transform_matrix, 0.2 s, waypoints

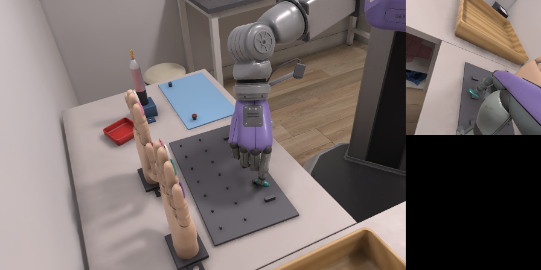R 654 -183 830, -15 -7 -99, 89 42 -16, 43, tips 15 5 121, 15 90 121, 6 36 87, -8 32 78, -18 32 70. Base. Camera 1126 35 1312, -64 -47 -61, -52 85 -11
matrix: -0.425 0.893 -0.147 0.654 0.905 0.419 -0.072 -0.183 -0.003 -0.164 -0.987 0.830; gripper: 0.043; thumb: 0.015 0.005 0.121; index: 0.015 0.090 0.121; middle: 0.006 0.036 0.087; ring: -0.008 0.032 0.078; little: -0.018 0.032 0.070
base: 0.000 0.000 0.000

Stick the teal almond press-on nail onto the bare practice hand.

matrix: -0.425 0.891 -0.161 0.657 0.905 0.419 -0.072 -0.185 0.003 -0.177 -0.984 0.824; gripper: 0.044; middle: 0.006 0.035 0.087; ring: -0.008 0.032 0.077; little: -0.018 0.033 0.071
